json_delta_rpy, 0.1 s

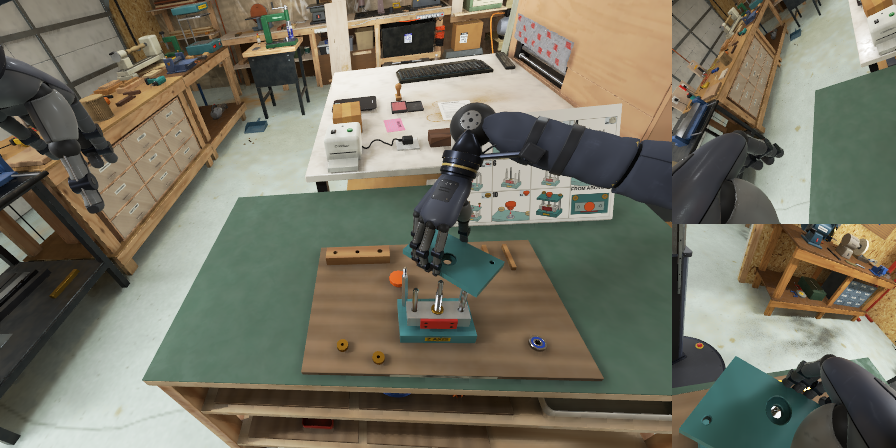R 480 -214 213, -15 -3 -99, -28 96 1, 84, tips 14 -3 125, 21 96 125, 4 97 125, -12 97 122, -27 92 108. L 584 221 497, 0 0 -100, -100 0 0, 96, tips 15 12 123, 21 -106 124, 4 -106 125, -13 -107 122, -28 -104 102. Base. Camera 188 97 646, 72 -26 -64, -44 -89 -13

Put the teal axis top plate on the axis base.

{"right": {"position": {"x": -2.8, "y": 5.7, "z": -0.7}, "rotation": {"roll": 0.1, "pitch": 0.0, "yaw": 6.2}, "grip": 0.72}}
